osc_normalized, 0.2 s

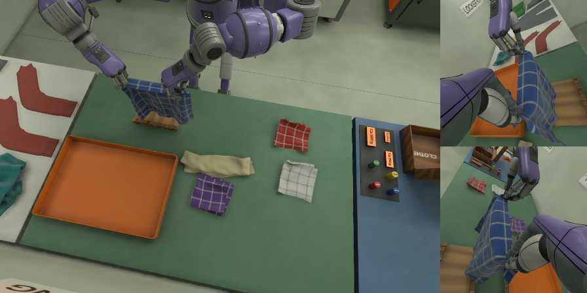R 529 -180 302, 0 -1 -100, 44 90 0, 0, tips 15 38 126, 21 53 126, 4 53 126, -13 47 122. L 534 7 303, 0 0 -100, -40 91 0, 0, tips 14 -38 125, 22 -49 125, 4 -50 127, -12 -47 122. Base. Camera 970 211 971, -38 -5 -93, -18 98 2

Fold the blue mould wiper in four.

[0.000, 0.000, 0.000, 0.000, 0.000, 0.000, 1.00, 0.000, 0.000, 0.000, 0.000, 0.000, 0.000, 0.000, 0.000, 0.000, 0.000, 0.000, 0.000, 0.000, 0.000, 0.000, 0.000, 0.000, 0.000, 1.00, 0.000, 0.000, 0.000, 0.000, 0.000, 0.000, 0.000, 0.000, 0.000, 0.000, 0.000, 0.000, 0.013, 0.214, -0.004]
